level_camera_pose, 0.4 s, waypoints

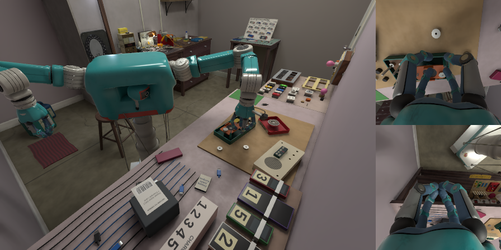R -561 421 520, 1 100 0, 99 -1 16, 5, tips 0 -9 124, 9 0 124, 0 9 123, -9 0 123. L 229 487 615, 0 100 0, -15 0 -99, 34, tips 0 24 123, 23 0 123, 0 -24 123, -23 0 124. Base. Camera 598, -1 60 80, 100 2 0
R360605380501600500599499516005t500500500i500500500m500500500r500500500 L557622404500600500485500401034t500500500i500500500m500500500r500500500 B500500500

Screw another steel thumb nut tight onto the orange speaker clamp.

R360605380501600500599499515004r500500501 L560624401500600500556499417034
